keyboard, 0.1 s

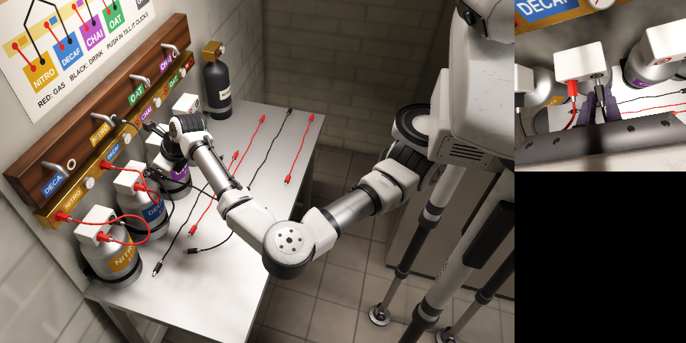R -296 751 710, -51 84 17, 32 1 95, 17. Base. Camera 987, -3 73 69, 100 4 0

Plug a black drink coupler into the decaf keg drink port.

> a2 w1 x17
